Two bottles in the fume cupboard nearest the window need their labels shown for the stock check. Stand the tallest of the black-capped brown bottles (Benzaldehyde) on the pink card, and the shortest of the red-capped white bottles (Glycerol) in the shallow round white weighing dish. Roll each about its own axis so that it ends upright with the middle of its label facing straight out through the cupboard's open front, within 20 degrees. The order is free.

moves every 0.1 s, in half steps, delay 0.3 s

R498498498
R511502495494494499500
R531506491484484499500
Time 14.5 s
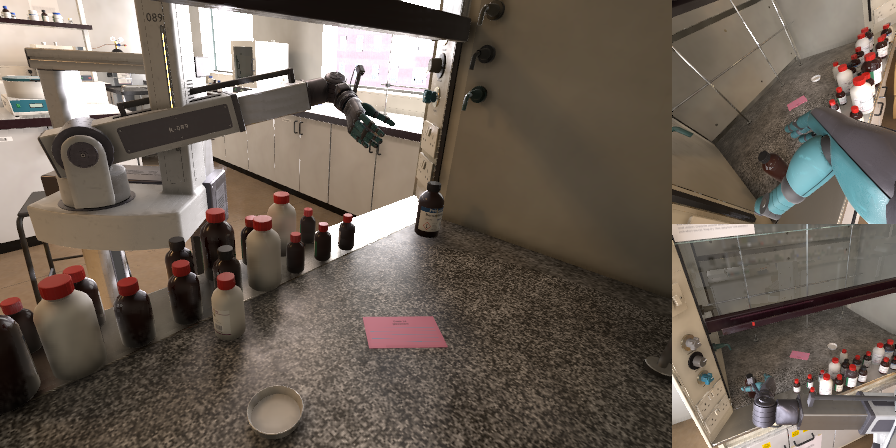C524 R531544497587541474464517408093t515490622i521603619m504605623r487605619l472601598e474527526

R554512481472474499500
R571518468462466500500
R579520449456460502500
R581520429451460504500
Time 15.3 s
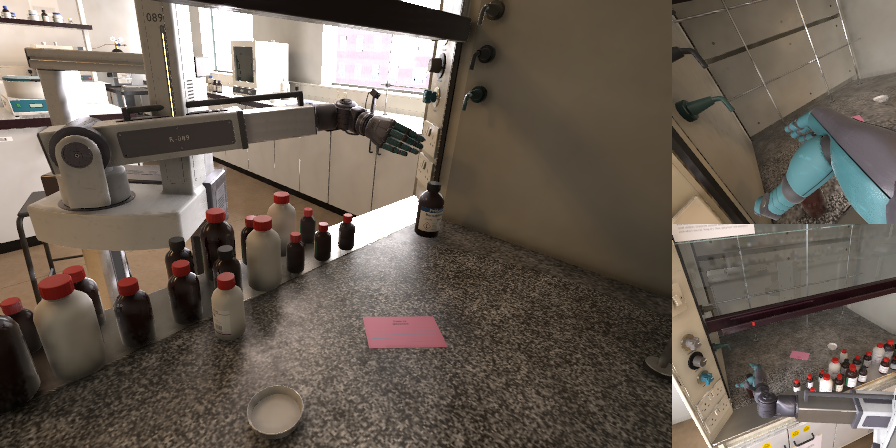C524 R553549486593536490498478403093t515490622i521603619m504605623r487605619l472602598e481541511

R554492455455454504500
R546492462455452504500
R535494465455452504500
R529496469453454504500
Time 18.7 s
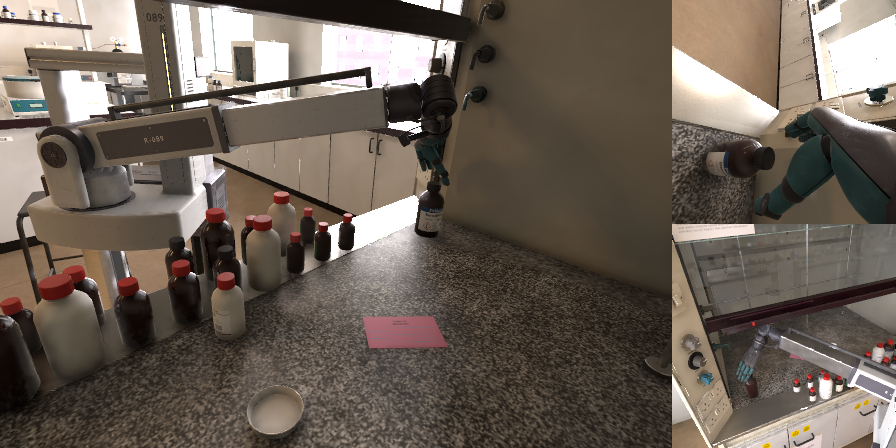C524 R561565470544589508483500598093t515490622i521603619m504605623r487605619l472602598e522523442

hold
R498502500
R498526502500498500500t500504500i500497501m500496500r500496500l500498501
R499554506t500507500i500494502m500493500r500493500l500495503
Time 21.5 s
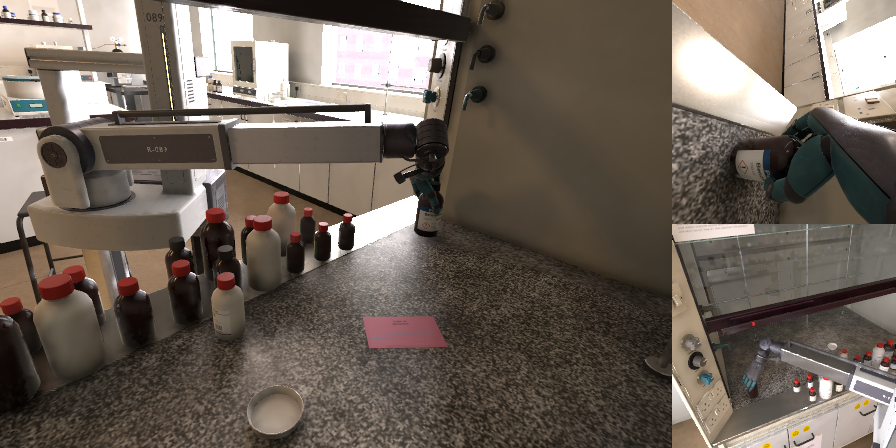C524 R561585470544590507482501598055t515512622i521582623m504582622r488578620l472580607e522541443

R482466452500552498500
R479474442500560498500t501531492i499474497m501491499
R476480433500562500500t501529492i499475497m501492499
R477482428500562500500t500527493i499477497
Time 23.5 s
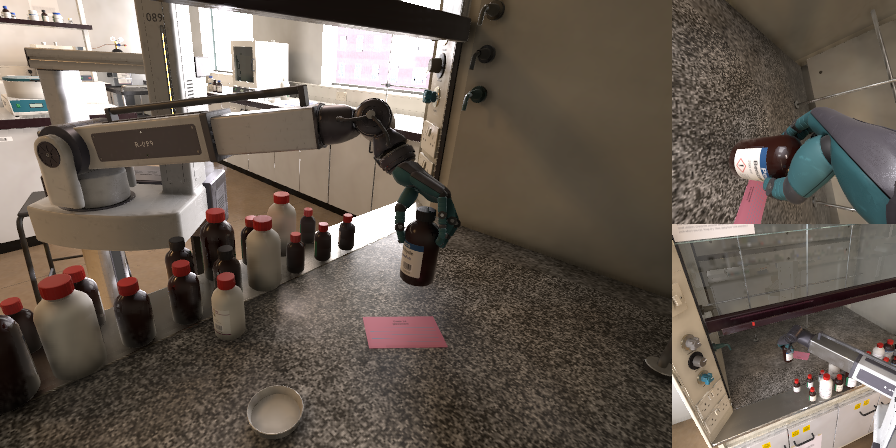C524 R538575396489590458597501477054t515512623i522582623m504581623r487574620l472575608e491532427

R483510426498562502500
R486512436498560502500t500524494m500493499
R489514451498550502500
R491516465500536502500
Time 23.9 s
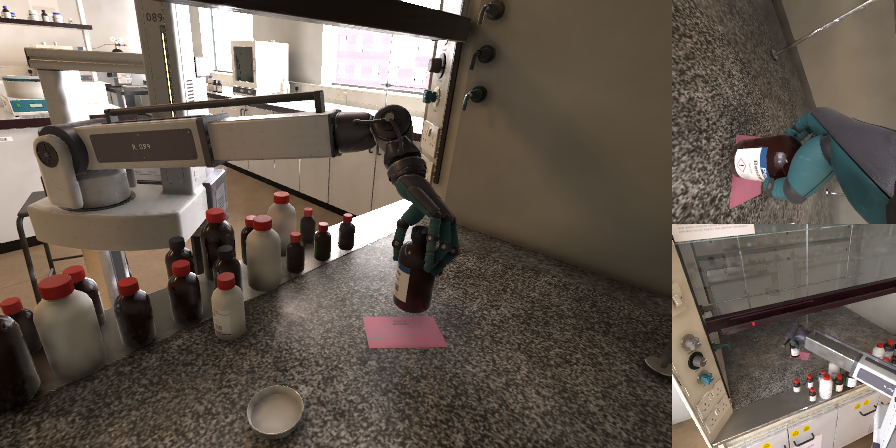C524 R533578380472590467577501437055t515512623i521582623m504581623r487574620l472575608e499534419

R492514479500522502500
R495506489
hold
hold
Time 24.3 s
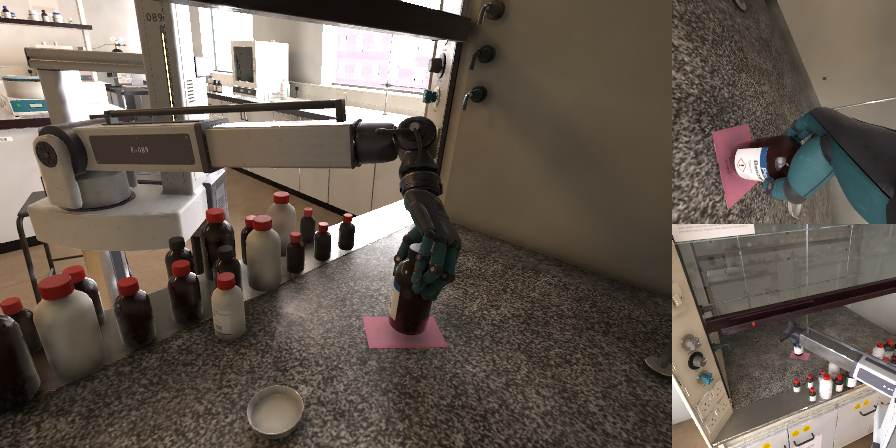C524 R531581371462590477554501416054t515512623i521582623m504581623r487574620l472575608e508536412

R498498498
R498502498500496500500
R496506498500492500500
R494506499500490500500
R494506497500490500500
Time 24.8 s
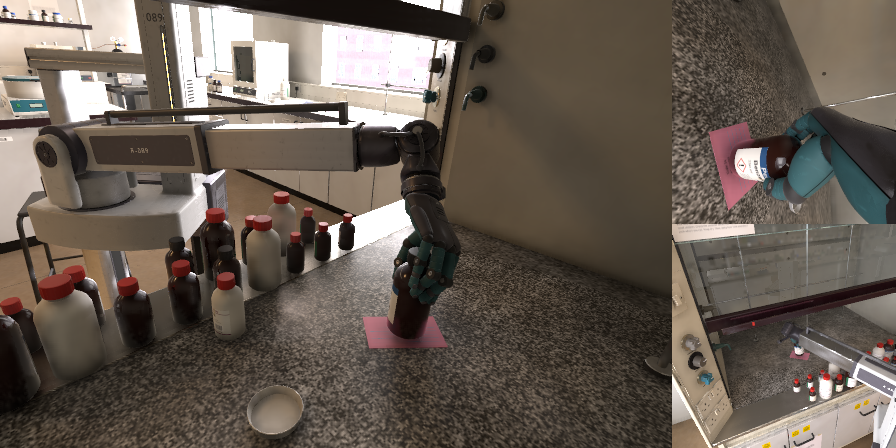C524 R531582371461589478552501415054t515512623i521582623m504581623r487574620l472575608e509537412

R496508498
R496508498
R498508498
R498496498
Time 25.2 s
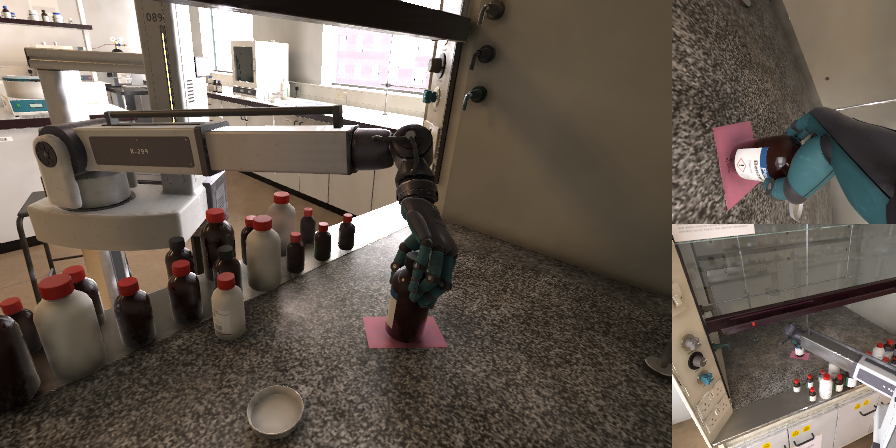C524 R530584371463589475558501418054t515512623i521582623m504581623r487574620l472575608e506539412

hold
hold
hold
hold
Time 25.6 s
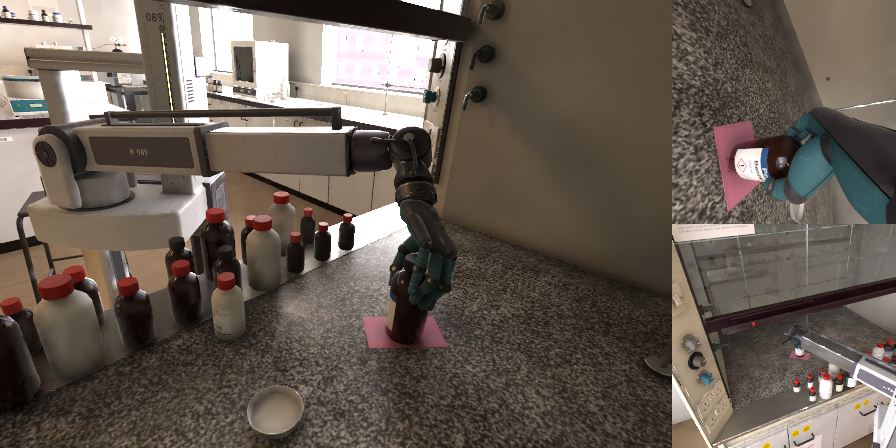C524 R530584371463589475558501418054t514512623i521582623m503581623r487574620l472575608e506540411

hold
R498500498t500516497i500485499m501495499r501498500
R498502498t500504500i500497500m500499500r500499500
Rt500499500i500501500m500501500r500501500
Rl500501500
R498500500t501500500i500501500m500501500r500501500l500502500
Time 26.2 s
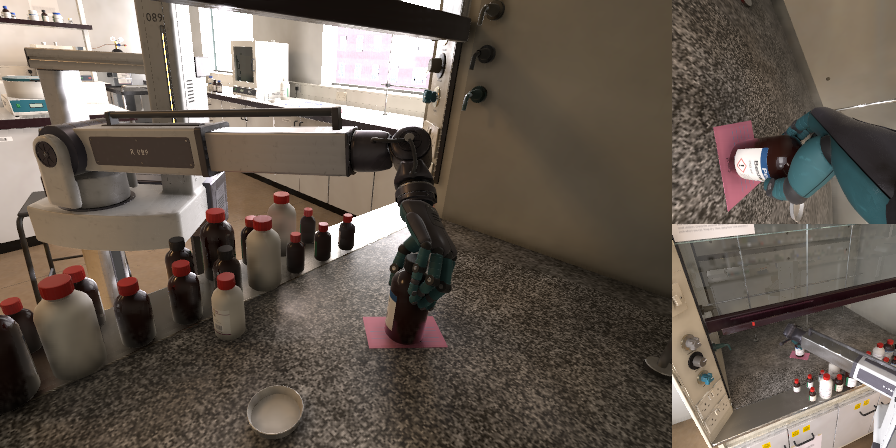C524 R530584370463589475558501418055t514512623i521582623m504582623r487575620l472575608e506540412

R498494500t501499500i500501500m500501500r500501500
R498476500t501496500i500504500m500504500r500504500l500504499
R498454498t501492499i500507500m500508500r500510499l500508498
R496424496t500491499i500509499m501512500r500515499l501510497
R491408491500496498500t500492499i500510498m501511500r501515499l500513496
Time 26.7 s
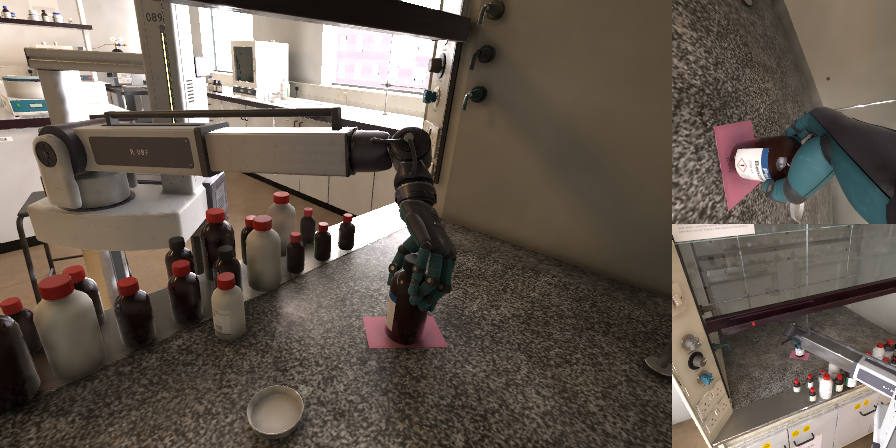C524 R530584371463589475558501418059t514510623i521584623m503583623r487576620l472577607e506540412

R477420484500474498500t500493500i500508498m501508500r501514500l500509497
R464448479502452498500t500496500m500503500l499508497
R452474475502440498500i500501500l499506497
R446488475502438498500r500501500
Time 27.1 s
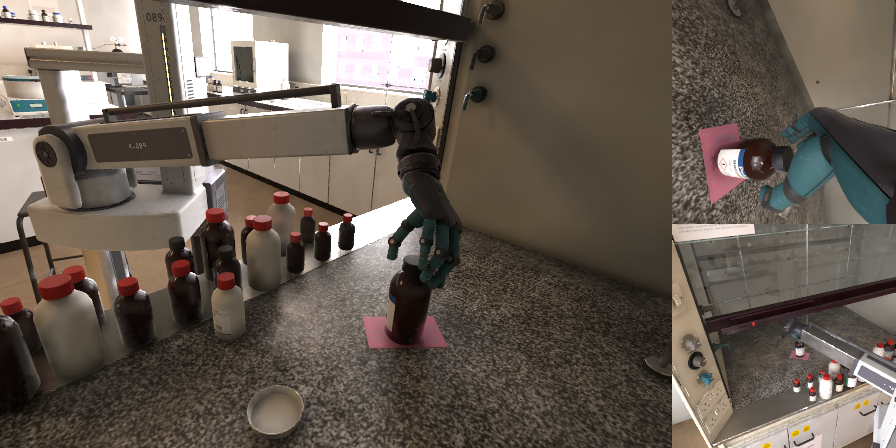C524 R529571370464590474559501419079t515501622i521594622m504595623r487590619l473587605e505528411

R438498476502438498500l500502499
R434502478502438496500
R430508479502438496500l500499501
R425512481502438498500l500500501
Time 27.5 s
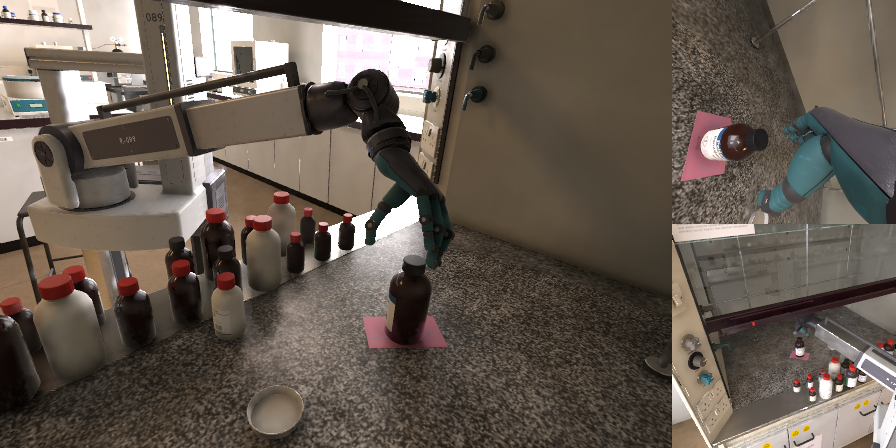C524 R521563366476590464585501447086t515497622i521598621m504598623r488599619l472596601e486522405

R419516484504438498500
R413518488504436500500
R404522491504436500500
R398524496504438500500
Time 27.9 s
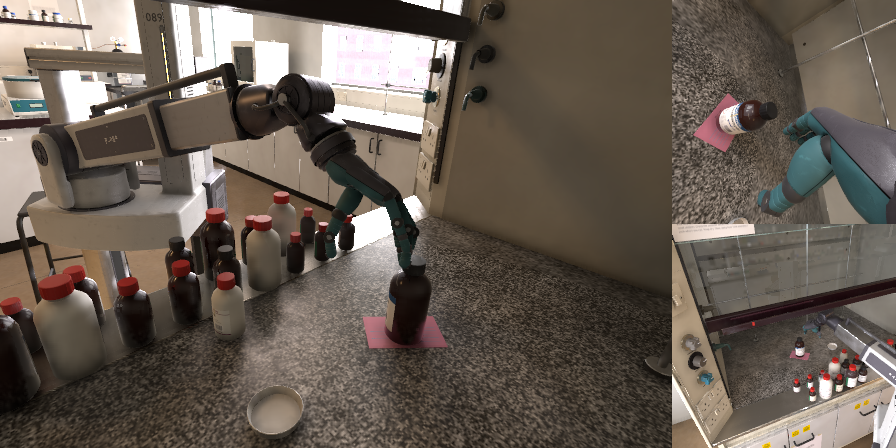C524 R508565362495591458599500489086t515497622i521598621m504598623r488599619l472596601e462524395

R387524504504440500500
R380522511504444502500
R380520517504450502500
R388516522504460502500
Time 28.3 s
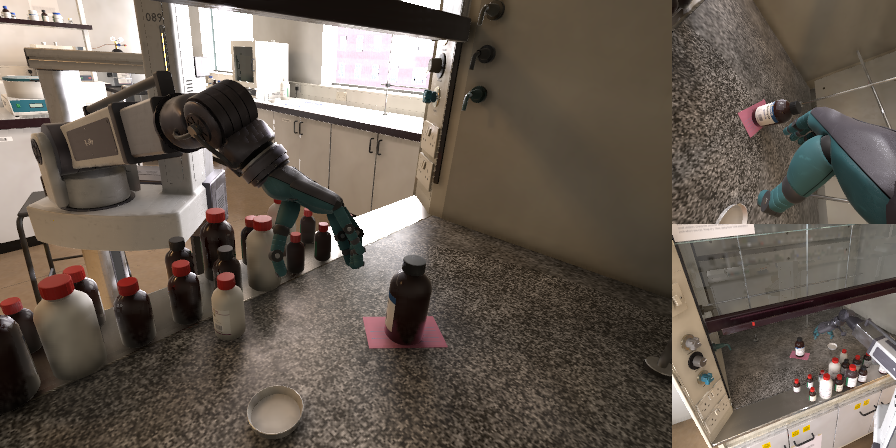C524 R490569361514591461594500534086t515497622i521598621m504598623r488599619l472597601e440527384

R408512522504474502500
R432508520504486502500
R461504510
hold
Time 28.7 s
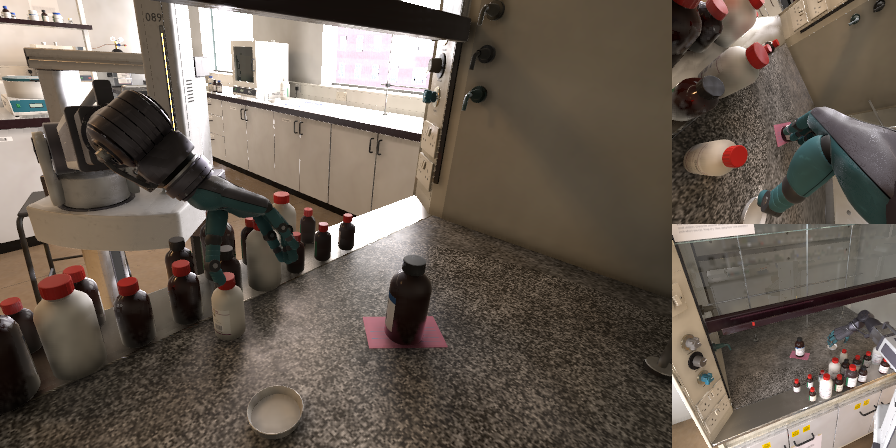C524 R467572365527591469576500565086t515497622i521598621m504598623r488599619l472597601e420531379

hold
hold
hold
hold
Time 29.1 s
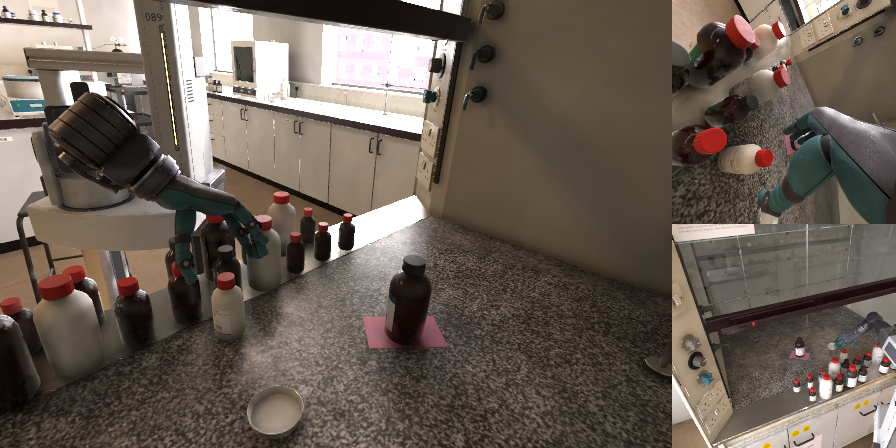C524 R458573368528592472572499569086t515497622i521598621m504598623r488599619l472597601e412532380

R498500500
R498502500
hold
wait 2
R498524500500498502500t500503500i500497501m500497500r500496500l500497501
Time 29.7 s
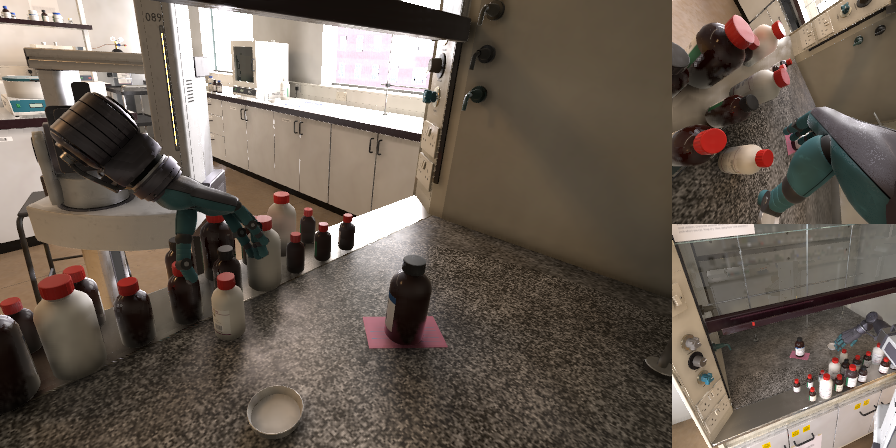C524 R458574368528592472572499569086t515497622i521598621m504598623r488599619l472597601e413532380

R498548504t500507500i500494502m500494500r500493500l500495502
R498564504t500510500i500491502m500491500r500490500l500492503
R498566500t500504500i500499500m500500499r500495500l500497501
R498558498t501513500i500493501m500497500r500496500l500497501
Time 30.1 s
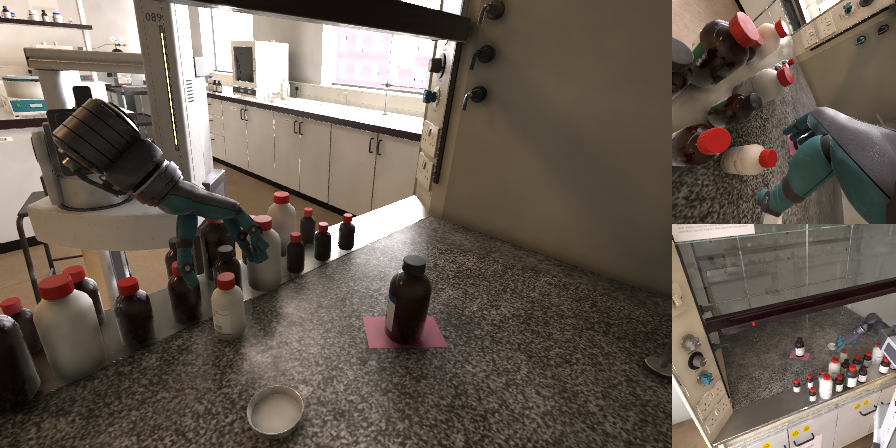C524 R458577369527592472571500570083t515498622i521596621m504597623r488597619l472595602e413533380

R498542498t500499500i500498500l500504499
R496522500t500501500i500496501m500495500r500497500l500501500
Rt500498500i500498500m500499500
R498500498t500513499i500491501m500496500l501496501
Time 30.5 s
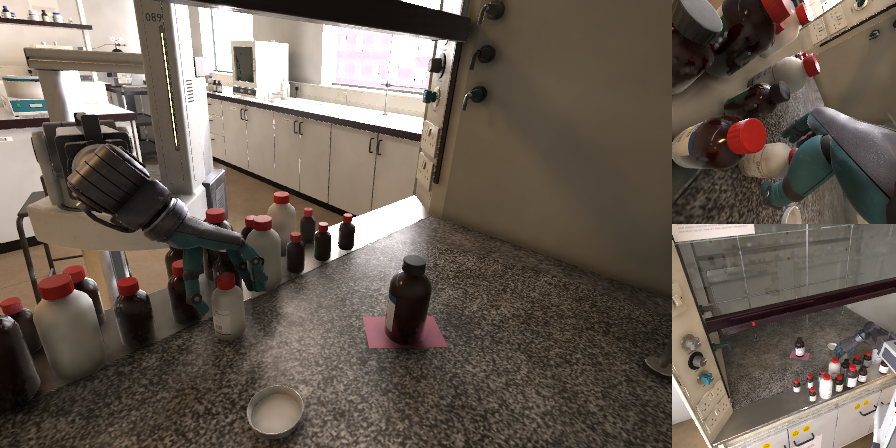C524 R458590369527592472571500570067t515509622i521589623m504592623r488589619l472590604e413544381

Rt500499500i500499500m500499500l501500500
Rt500501500i499500500l500498501
Rt500506499i500497500m500497500l500498501
Rt501515498i500492500m500496500r500495500l500493502
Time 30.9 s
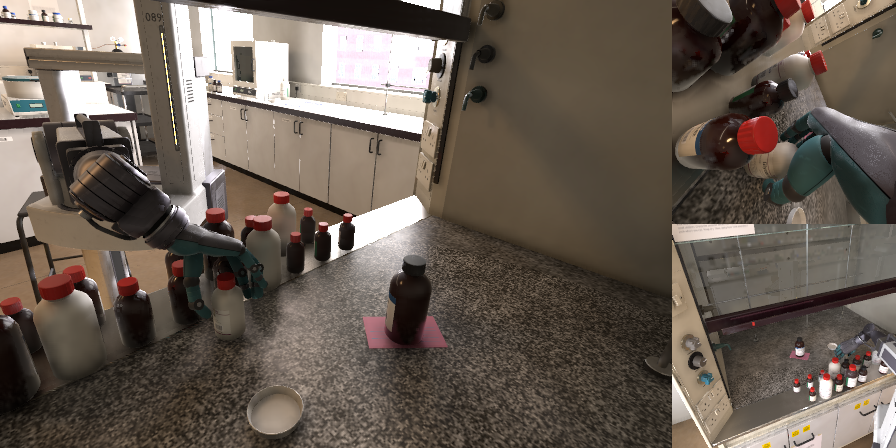C524 R458592369527592472571500570058t515513622i521583623m504588623r488587619l472590604e413546381

Rt500499500i500502500m500497500r500497500l500499500
Rt500493501i500502500m500496500r500494500l500498501
Ri500507500m500493500r500493500l500497501
Ri500505499m500490500r500490500l500494502
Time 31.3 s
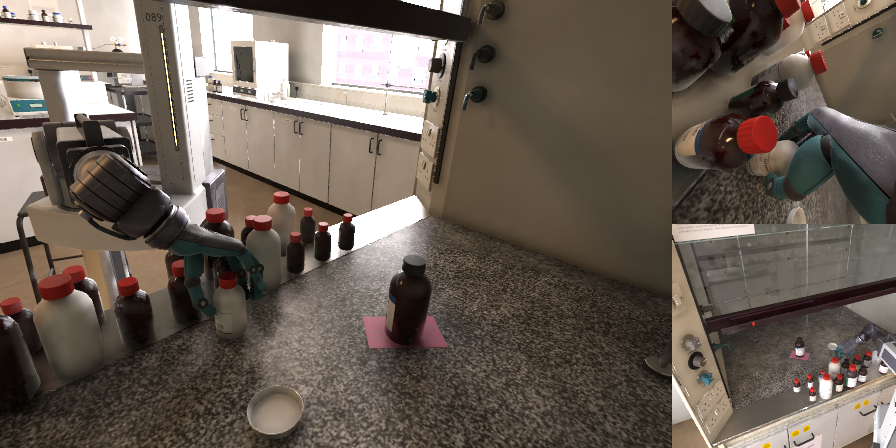C524 R458592369527592472571500570048t516519621i521579624m504585623r488585619l472586605e413546381

Rm500489500r500489500l500492502
Rt500506499i500501500m500500499r500501500l500497501
Rt500516497i500493500m500499499r500503500l500498500
Rt501525495i500488500m500498498
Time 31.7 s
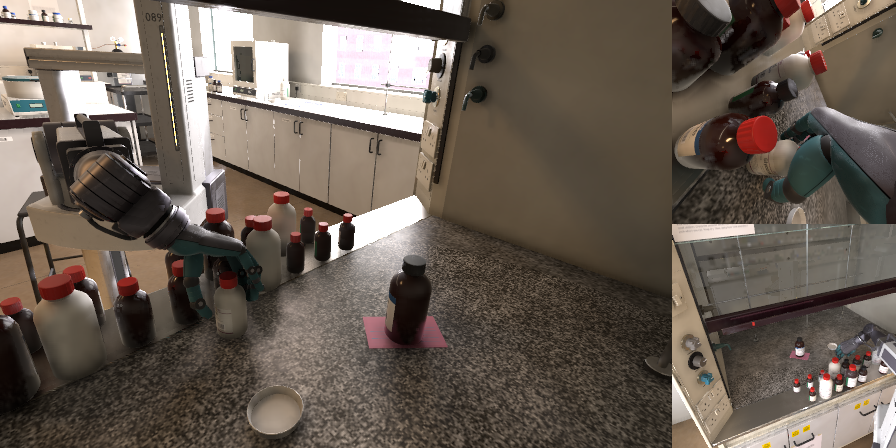C524 R458592369527592472571500570056t515510623i521587623m504577623r488576619l472582606e413546381

Rt501522495i500488500m500495499
Ri500491500m500492499r500499500l500499500
Rt501516496i500490499m500487497r500497500l500497501
Rm501487497
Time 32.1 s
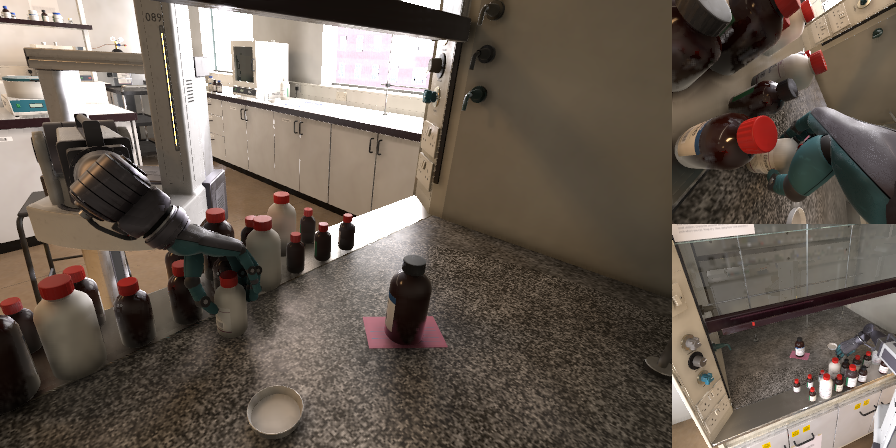C524 R458592369527592472571500570040t516523621i521580623m504577622r488577620l472579607e413546381

Rr500497500l500497501
R498488496500504500500t500518495i499490499r500497500l500497500
R503470492500508500500
R512456481500520500500
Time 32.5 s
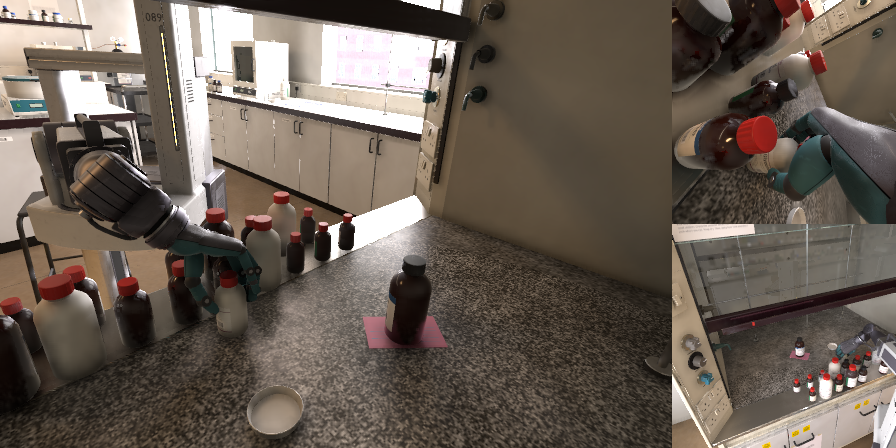C524 R458592369527592472571500570039t516523621i521579623m504576623r488575620l472576607e413546381

R523452464500538500500
R535460445500552500500
R544470434500558498500
R551480426498562498500
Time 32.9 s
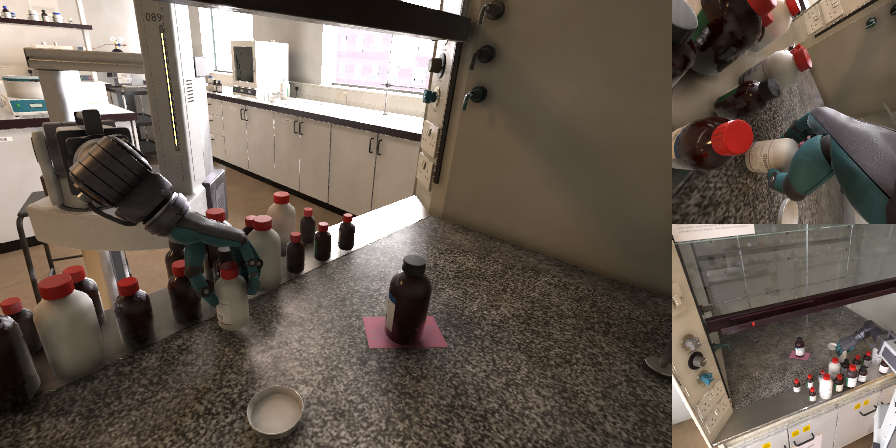C524 R460585367524592470578500562039t516523621i521578623m504576623r488572620l472574607e413542381

R552488420498564500500
R554494419498562500500
R554500419498562498500
R551508424498560498500
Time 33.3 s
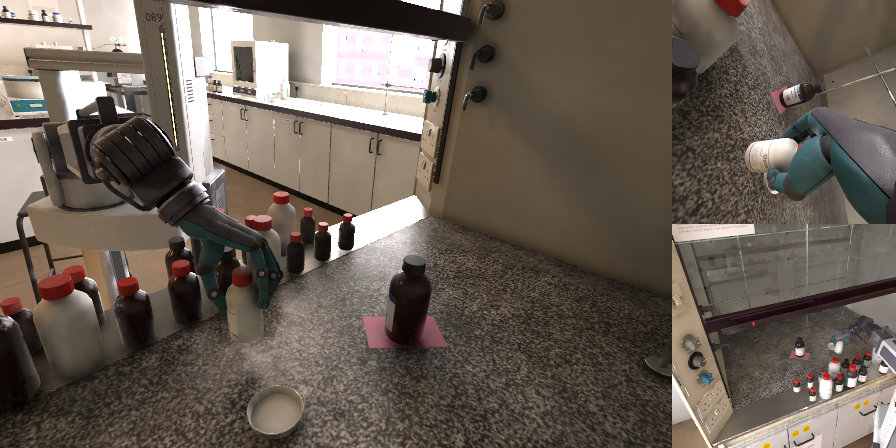C524 R469580353509592463597501524039t516523621i521578623m504576623r488572620l472574607e421537380

R544514434498558498500
R535520449496550500500
R521524466496536500500
R510520481498522500500
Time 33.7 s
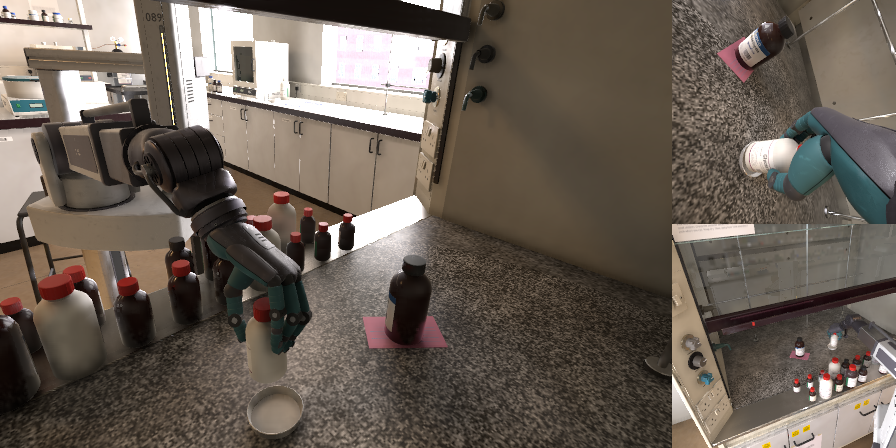C524 R479581337492593463598501481039t516523621i521578623m504576623r488572620l472574607e436536375

R503510492
hold
hold
hold
